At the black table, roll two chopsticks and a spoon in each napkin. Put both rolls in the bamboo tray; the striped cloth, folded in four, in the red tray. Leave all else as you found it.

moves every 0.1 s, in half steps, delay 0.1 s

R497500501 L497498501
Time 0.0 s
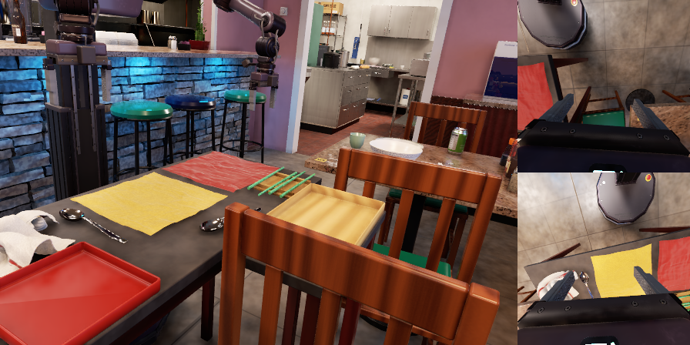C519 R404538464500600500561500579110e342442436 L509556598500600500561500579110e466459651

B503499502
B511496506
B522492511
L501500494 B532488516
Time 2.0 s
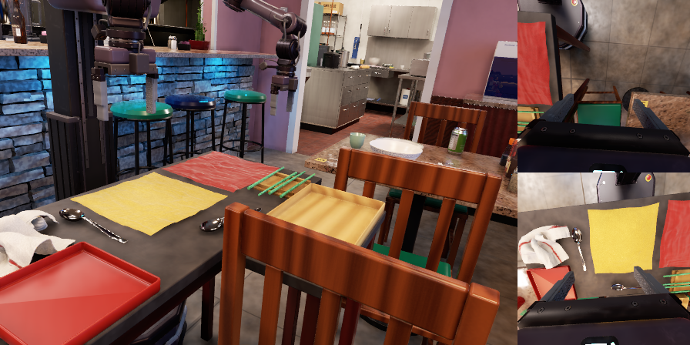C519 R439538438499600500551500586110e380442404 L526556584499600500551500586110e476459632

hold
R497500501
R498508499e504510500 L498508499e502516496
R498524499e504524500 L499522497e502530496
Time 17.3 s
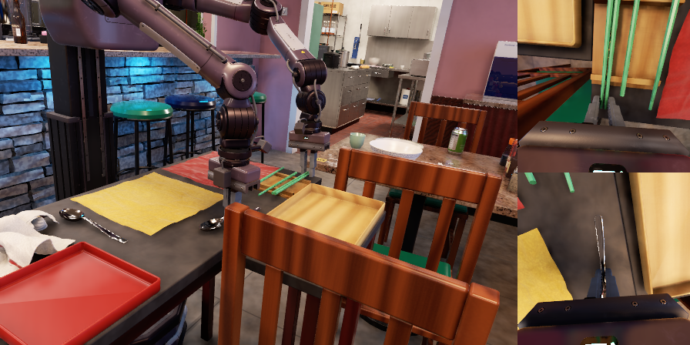C519 R494590436500600500577500436006e432477434 L545588513508600495414509550015e504478568

R495474502 L491456505
R492464503 L481452511
R489460504 L469458518
R484462510 L455474523
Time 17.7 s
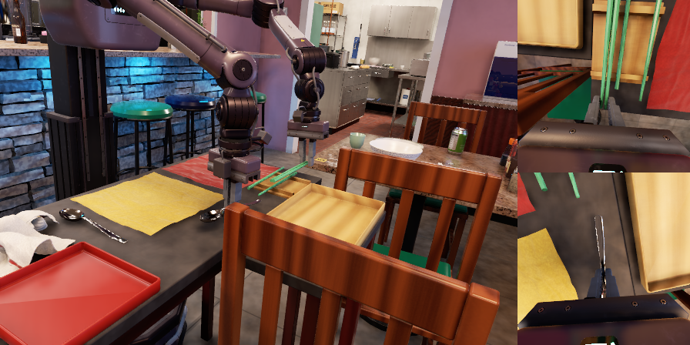C519 R494584437501600500577499436006e431474431 L543579514508600495414509550015e505473573

R479468516 L446488527
R472478524500496500500 L442494532
R468486529 L441496533
R463490531500496500500 L439498532
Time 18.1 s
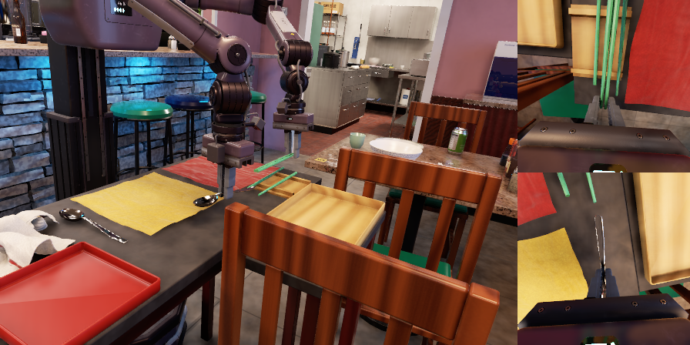C519 R489579441501600500578499437006e428469427 L531577521508600495414509550015e505470583

R462492532502494501500 L439498532
R463492535 L439498532501500503500
R463492535500496500500 L440500531503500504500e495496524
R463492533500494500500 L440504531503500504500e496494518
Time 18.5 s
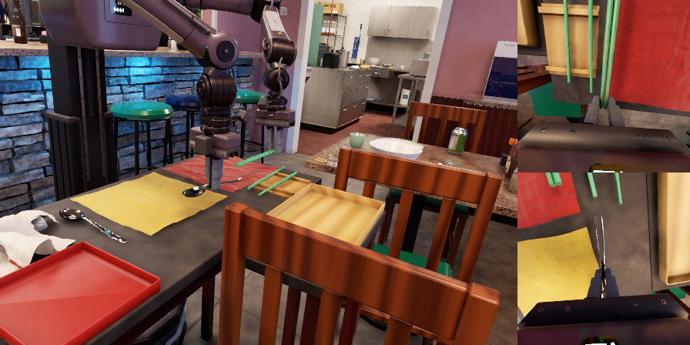C519 R482577449501600500580500440006e424467424 L518577528507600496414508550015e503469593

R462492532500494500500 L440504531503500504500e494502521
R462492532500496500500 L439502532502500505500e492502525
R463492533500496500500 L438504534502500505500
R466492532500496500500 L439504532503500504500
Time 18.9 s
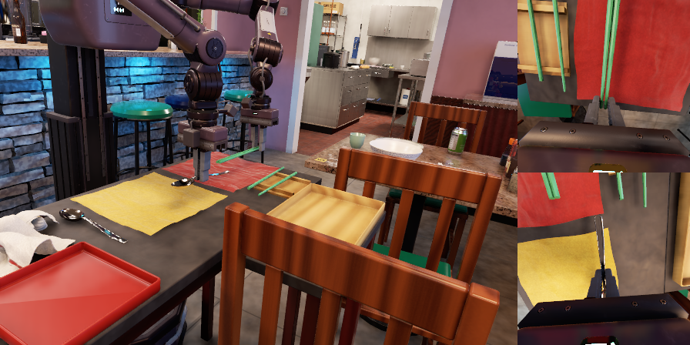C519 R473575457501600500582499443006e421465421 L504578536504600498414504551015e501469601

R465494530500496500500 L441504533503500504500
R470494525500496500500 L446502529502500505500
R477494520 L450502524
R486496511 L467502517
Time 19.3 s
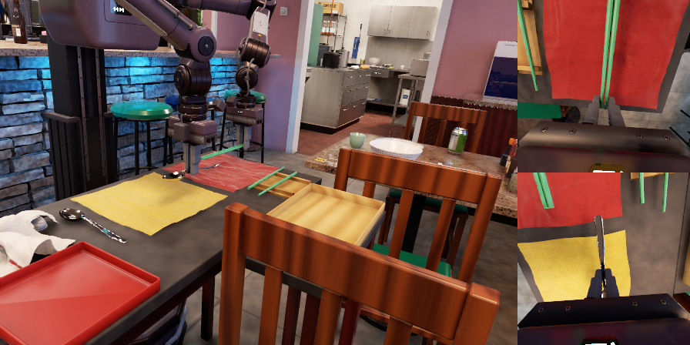C519 R467574462501600500584499446006e421465420 L494579542501600499414501551015e499470605

R493498505 L482500509
L492498503502500501500
R497500501500498500500
hold
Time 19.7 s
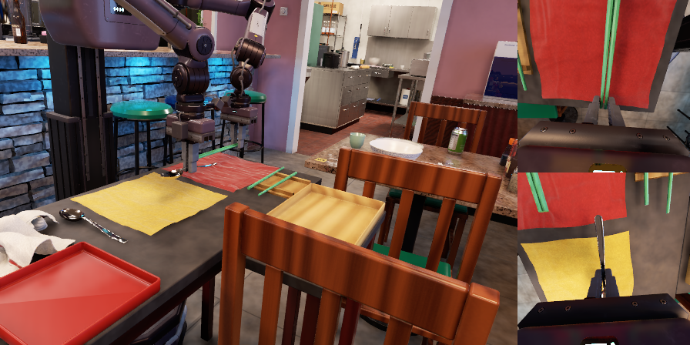C519 R466574464501600500584499446006e421465420 L490579544500600500414500551015e498470607

R496498500
hold
hold
hold
hold
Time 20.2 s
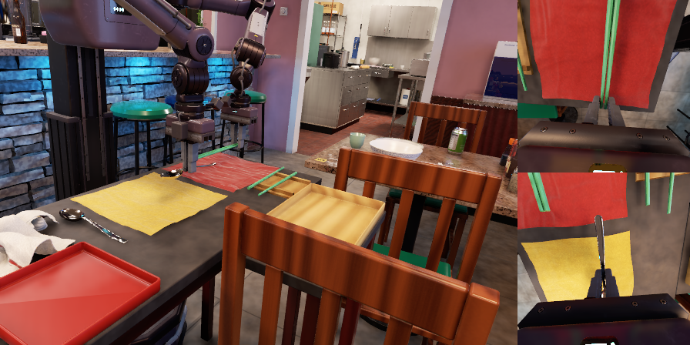C519 R466574464501600500584499446006e421465420 L490579544500600500414500551015e498470606

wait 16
L496500500
L495504502
L489512504
L486518506
L482524509
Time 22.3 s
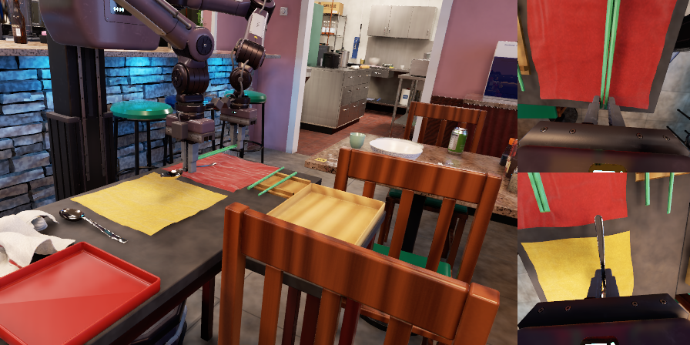C519 R466574464501600500584499446006e421465420 L489580544500600500414500551015e498471606

L483528507499502502500
L488528505
L492526503
L493516501
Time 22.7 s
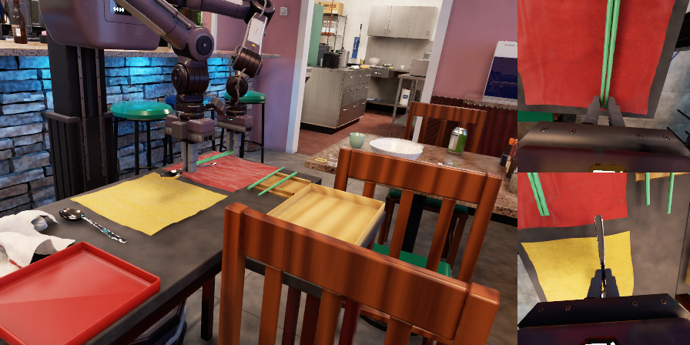C519 R466574464501600500584499446006e421465420 L487587546500600500414500551015e498474606

L497506501
L497502501
hold
hold
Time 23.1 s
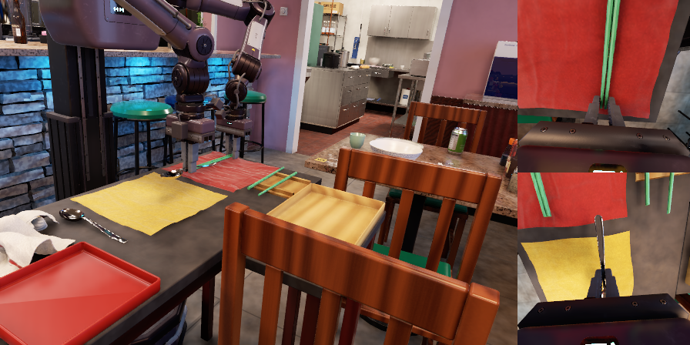C519 R466574464501600500584499446006e421465420 L486589546499600500414500551015e498475605

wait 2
L498500499501498498500
L498502499
L498502499
L498502499
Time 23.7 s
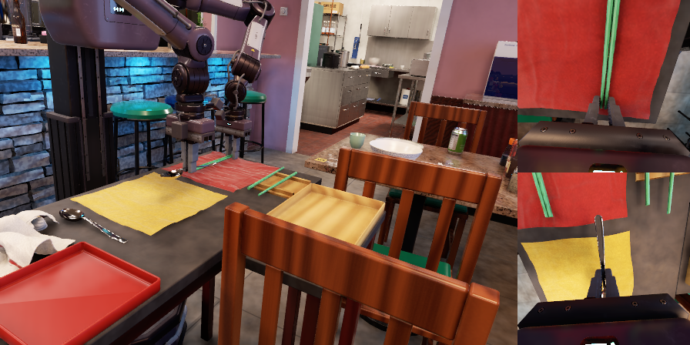C519 R466574464501600500584499446006e421465420 L486590546500600500414500551015e498475605

L498504499
hold
L498502499
L498504499
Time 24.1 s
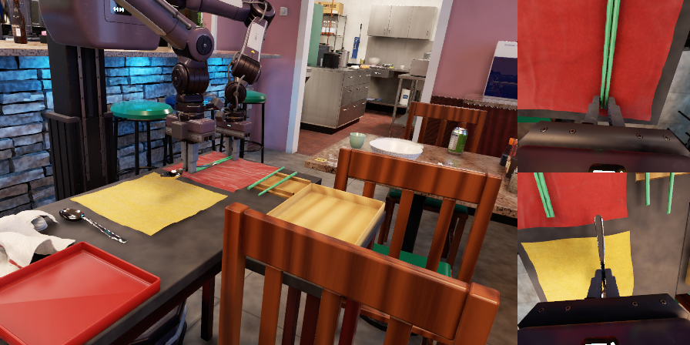C519 R466574464501600500584499446006e421465420 L486591546500600500414500551015e498476604

L497504501
L497502501
L498498499
hold
hold
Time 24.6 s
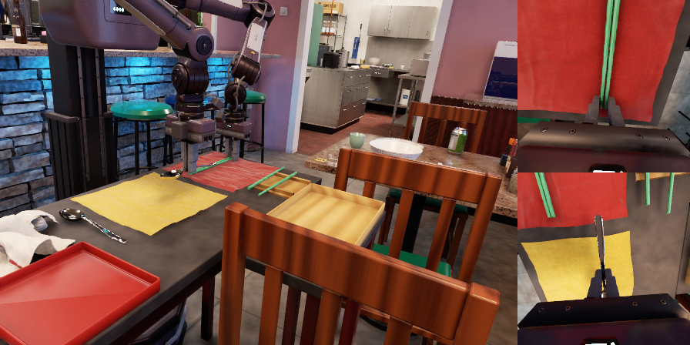C519 R466574464501600500584499446006e421465420 L486591546500600500414500551015e498476604

hold
hold
hold
L497498501500500500510
L497498501500500500507
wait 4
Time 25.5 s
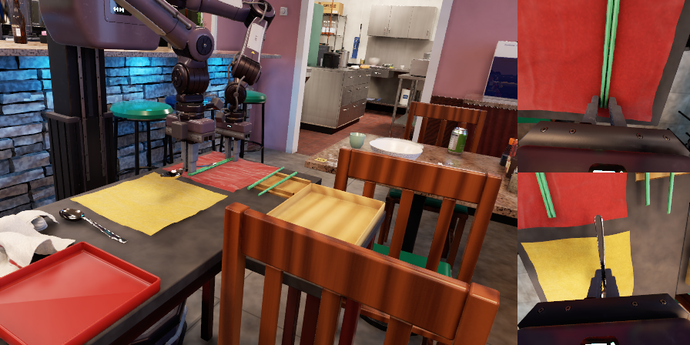C519 R466574464501600500584499446006e421465420 L486591546500600500414500551025e498476604

hold
hold
R496498504 L498496499
R495498511 L498488499
R491500527500498500500 L499472502
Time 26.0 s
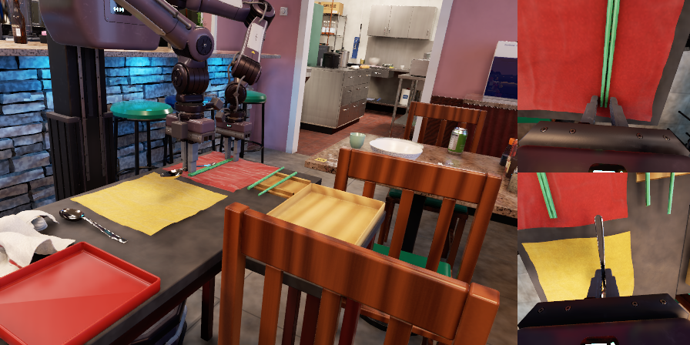C519 R466574464501600500584500446006e421465420 L486591546500600500414500551022e498476604

R488500543500496500500 L499458506497500501500
R489500555500496500500 L498458513492500503500
R491500563500496500500 L495464515488500507500
R494502566 L491476518480500513500
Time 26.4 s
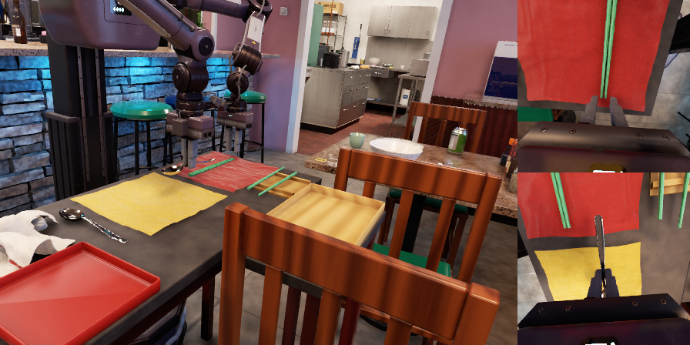C519 R464574474500600500586500448006e424466424 L486583548498600496414501551022e496472611

R499502564 L488484519475500514500
R502502563 L487488522472500515500
R500504563 L488490521471500517500
R501504561 L488490521471500517500
